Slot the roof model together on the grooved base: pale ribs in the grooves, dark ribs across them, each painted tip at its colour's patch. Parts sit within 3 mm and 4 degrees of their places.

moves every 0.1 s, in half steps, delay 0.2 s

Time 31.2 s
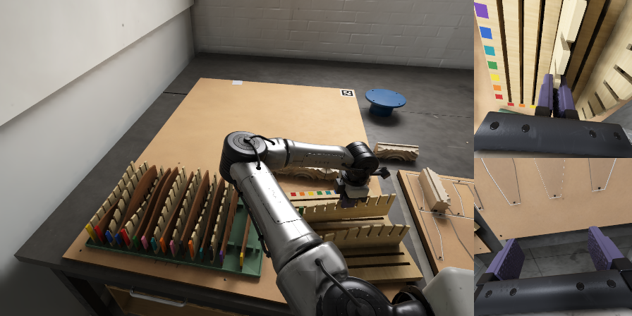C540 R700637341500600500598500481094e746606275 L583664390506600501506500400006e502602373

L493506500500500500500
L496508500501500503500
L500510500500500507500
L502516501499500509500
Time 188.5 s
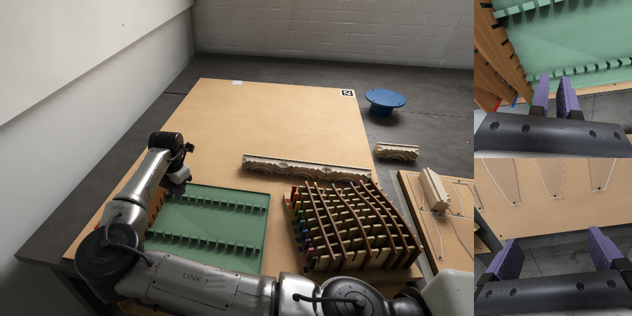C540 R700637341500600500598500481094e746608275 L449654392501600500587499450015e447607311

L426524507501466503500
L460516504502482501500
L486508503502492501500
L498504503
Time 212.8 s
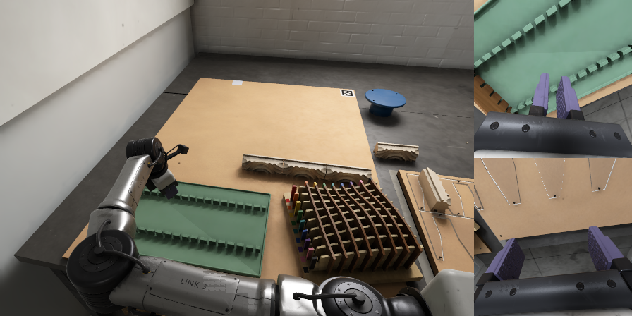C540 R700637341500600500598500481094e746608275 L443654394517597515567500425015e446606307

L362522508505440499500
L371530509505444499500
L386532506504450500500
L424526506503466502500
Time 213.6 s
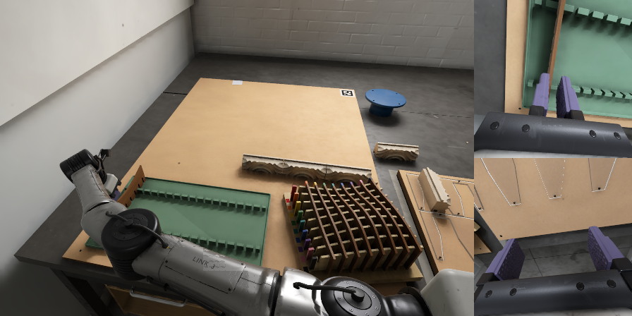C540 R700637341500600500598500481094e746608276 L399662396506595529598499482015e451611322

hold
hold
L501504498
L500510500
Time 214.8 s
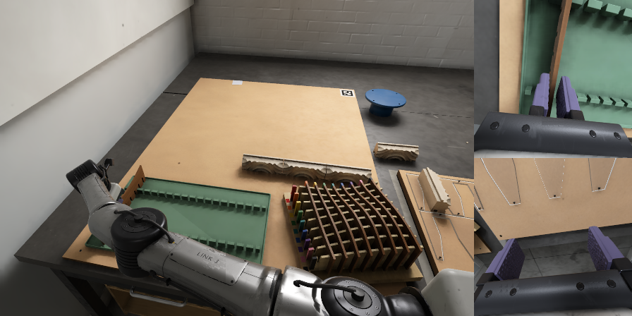C540 R700637341500600500598500481094e746608275 L399671396505596529598500482015e453614325

hold
L500500500500500500485
hold
hold
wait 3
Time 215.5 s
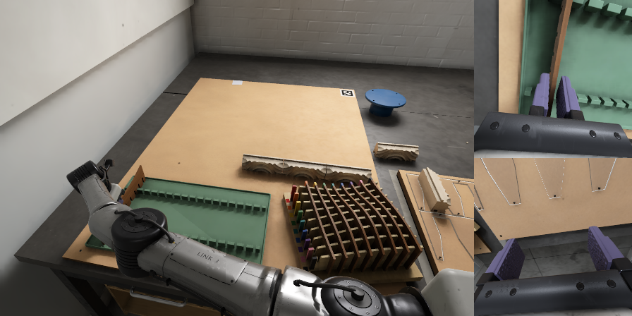C540 R700637341500600500598500481094e746608275 L399672396505596529598500482015e453614325

L500498500
L500488500
L500472500
L499444502
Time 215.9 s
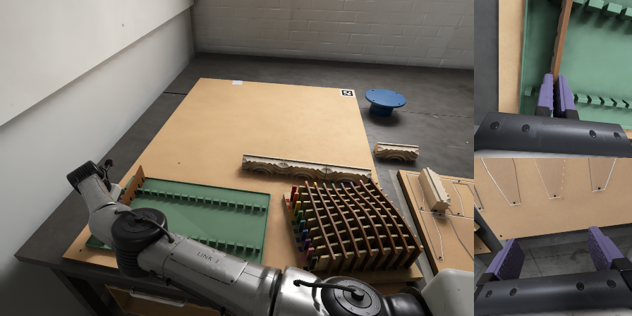C540 R700637341500600500598500481094e746608275 L399672396505596529598500482006e453614325

L499422502
L497432501
L500458500
L502482501
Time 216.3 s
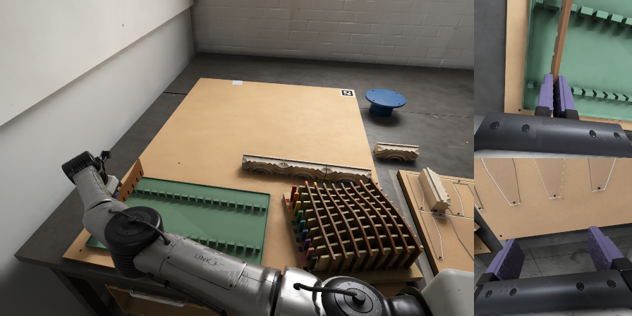C540 R700637341500600500598500481094e746608275 L399661397505596529598500482006e452611323

hold
hold
hold
L510484499500506500500
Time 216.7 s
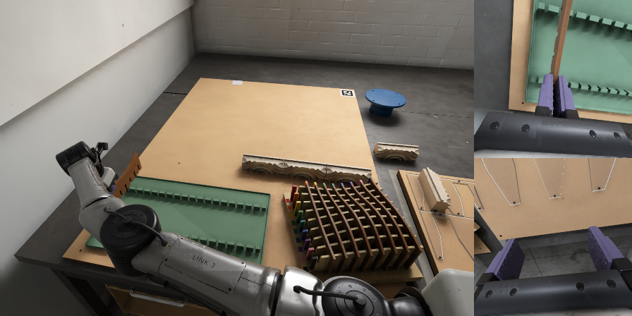C540 R700637341500600500598500481094e746608275 L399655396505596529598500482006e451609323

L526464499500514500500
L559428498501532498500
L593402497501550498500
L617408496500562500500
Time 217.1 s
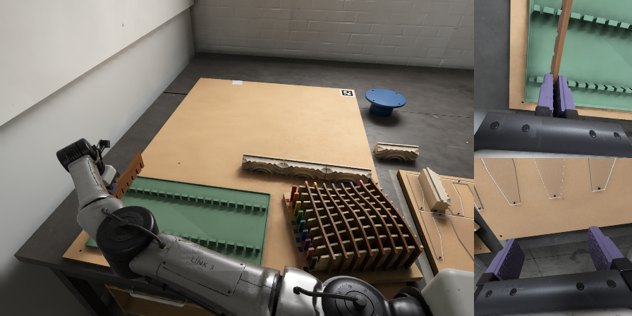C540 R700637341500600500598500481094e746608275 L401652396506596528597500477006e450608320

L630434497500570500500
L636466495499572497500
L636488495499572497500
L634498494499572497500
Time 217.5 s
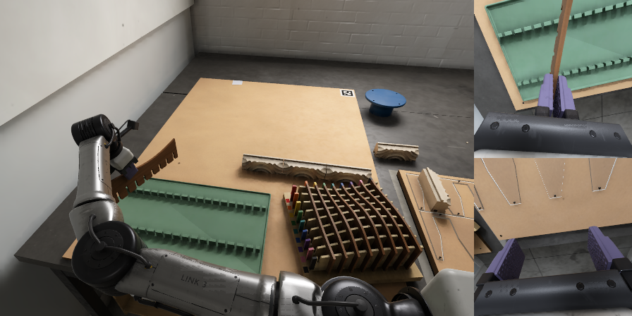C540 R700637341500600500598500481094e746608275 L424634396517596524579501439006e447605310

L634502494499574497500
L634502494499574497500
L634500494500572500500
L634500494498572499500
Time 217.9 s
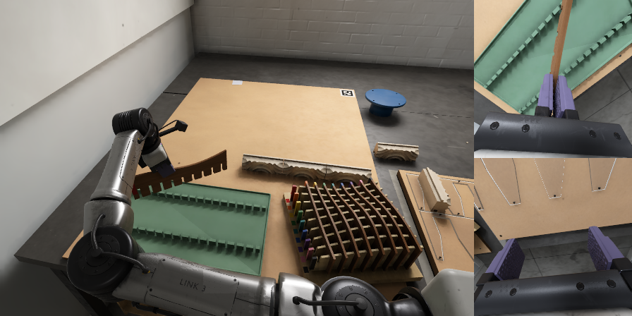C540 R700637341500600500598500481094e746608276 L452633394527596512538500408006e447605309

L631500495498572499500
Re502500501 L631500495499572497500e520498556
L631500495499574497500
Re502500501 L631500495498574499500e531496572
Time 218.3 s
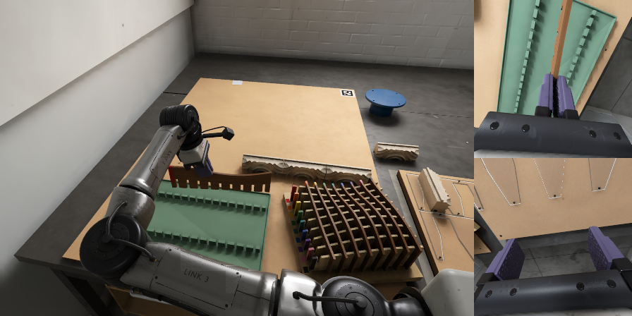C540 R700637341500600500598500481094e746608276 L480633392528596496487500401006e449606316

L631502495498572499500e539498579
L629500496501570498500e545496581
L629500496500572500500e556496590
L629498496500572500500e565498593
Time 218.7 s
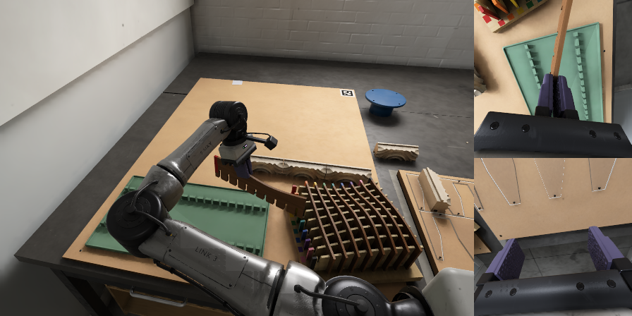C540 R700637341500600500598500481094e746608276 L507633391523596482438500421006e455605331

L626500496498570499500e574494591
L616500497498564499500
L602500498500558500500
L569500497501540498500
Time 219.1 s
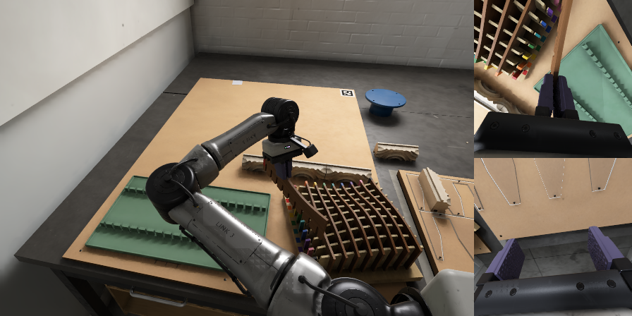C540 R700637341500600500598500480094e746609276 L534633390511596473407500463006e469604350

L539500498498522499500
L513500498
L502500501500502500500
hold
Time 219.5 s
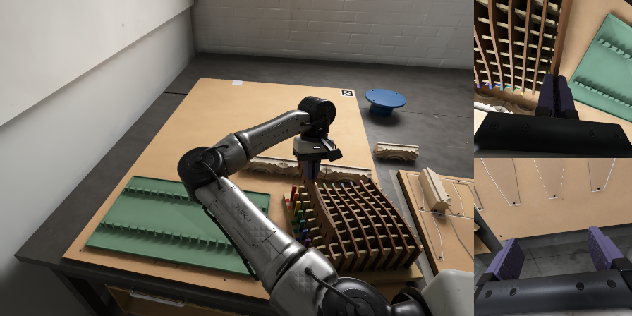C540 R700637341500600500598500481094e746609276 L550633389502596471400500493006e481604361

hold
L500528500
L499558502
L500582500
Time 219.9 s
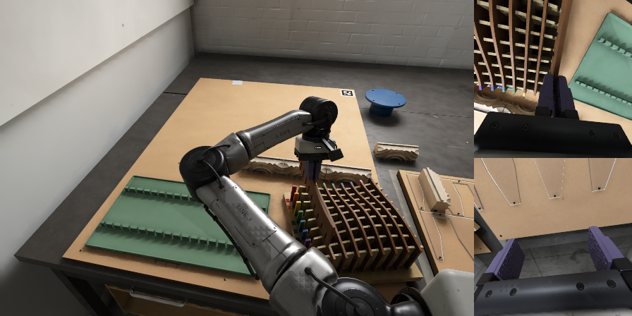C540 R700637341500600500598500481094e746609276 L551633389502596471400500494006e481604361

L500588500
L500580500
L500562500e496520495
L500544500e498512496
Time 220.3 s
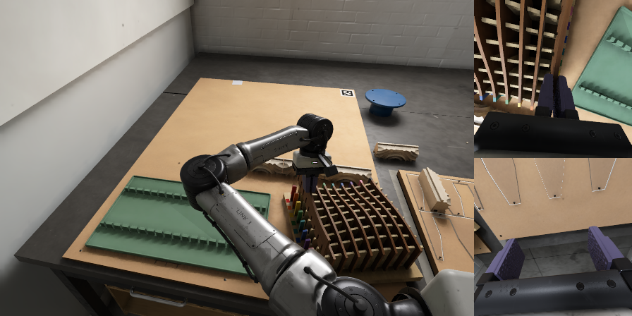C540 R700637341500600500598500480094e746609276 L551648389501596470400500494006e480611360

L500532500e500508500
Re502500501 L500530500
L500530500
L500530500
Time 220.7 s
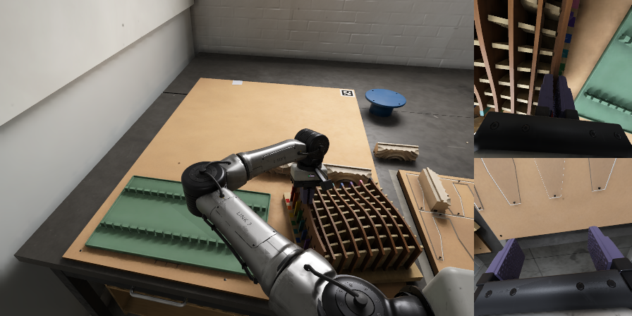C540 R700637341500600500598500481094e746609276 L551659389502596471400500494006e480614360

L500534500
L500526500
L500516500
L499506502
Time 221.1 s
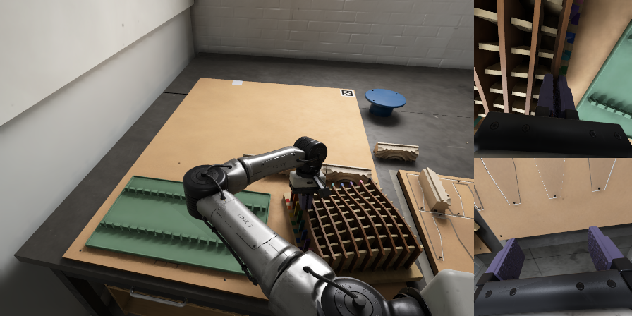C540 R700637341500600500598500481094e746608275 L551666389502596471400500494006e480617360

L499502502
hold
L500500500
L500500500500500500514
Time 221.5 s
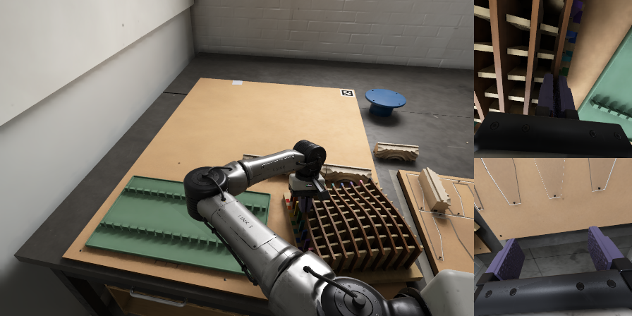C540 R700637341500600500598500481094e746608275 L550668389502596471400500494006e480618360

L500500500500500500506
hold
hold
hold
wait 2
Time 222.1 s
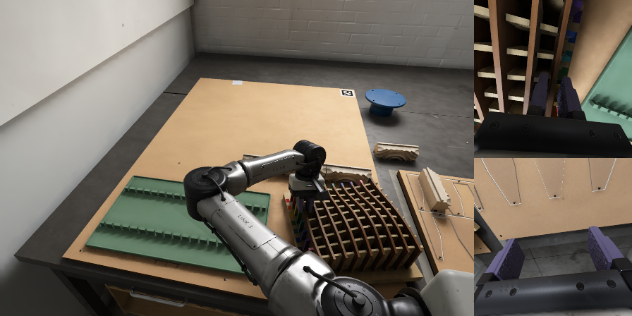C540 R700637341500600500598500481094e746608275 L550668389502596471400500494020e480618360

hold
hold
hold
L500484500
L500464500
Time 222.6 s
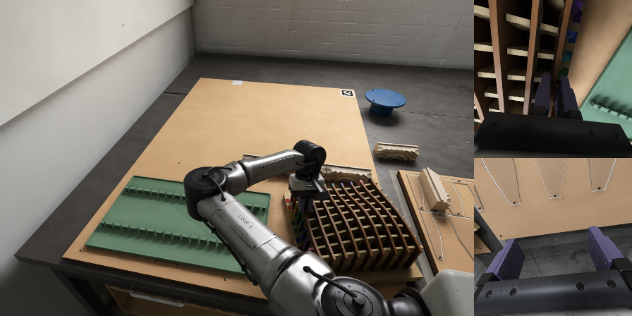C540 R700637341500600500598500481094e746608275 L550668389502596471400500494012e480618360

L499426502
L495396501500500500540
L475380506500500500540
L453382509500500500540
